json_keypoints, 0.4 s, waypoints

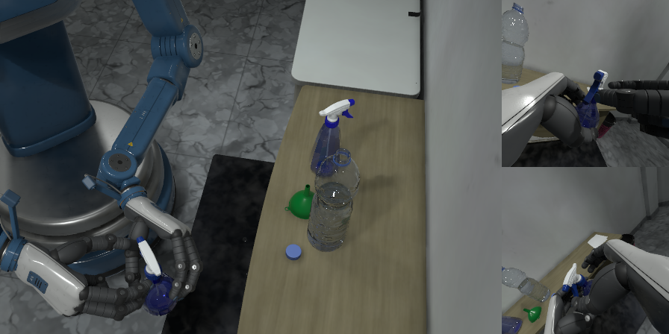R 693 -57 210, 8 89 -45, 99 -13 -7, 79, tips 21 17 177, 33 117 178, 9 117 178, -14 57 93, -30 55 84. L 716 -27 118, 72 -54 -44, -67 -71 -23, 66, tips 21 -22 177, 30 -107 178, 5 -110 178, -18 -105 172, -39 -106 155. Camera 1229 -154 1151, -51 35 -79, 57 82 0
{"right": {"points": [683.0, -163.6, 263.4, 644.1, -50.3, 213.4, 742.1, -63.2, 206.1], "thumb": [21.3, 16.9, 176.5], "index": [33.5, 117.4, 178.0], "middle": [8.9, 117.2, 178.1], "ring": [-14.1, 57.5, 93.1], "little": [-30.3, 55.3, 84.3]}, "left": {"points": [629.9, 37.1, 170.9, 687.9, -57.6, 108.4, 744.9, 3.2, 127.8], "thumb": [20.9, -21.7, 176.6], "index": [30.0, -106.8, 178.1], "middle": [5.5, -110.2, 178.0], "ring": [-17.7, -104.8, 171.9], "little": [-38.7, -105.6, 155.1]}}

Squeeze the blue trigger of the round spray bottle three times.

{"right": {"points": [689.0, -138.6, 252.0, 647.0, -28.0, 200.3, 742.0, -36.2, 193.9], "thumb": [21.7, 17.9, 176.6], "index": [33.5, 115.5, 178.1], "middle": [8.9, 115.5, 177.6], "ring": [-14.1, 57.0, 93.4], "little": [-30.0, 56.0, 83.8]}, "left": {"points": [629.9, 37.1, 171.3, 692.8, -52.3, 110.6, 739.8, -2.2, 126.5], "thumb": [21.4, -61.9, 167.5], "index": [29.0, -85.6, 174.0], "middle": [6.4, -96.5, 174.2], "ring": [-16.6, -98.8, 170.9], "little": [-38.8, -106.2, 155.1]}}
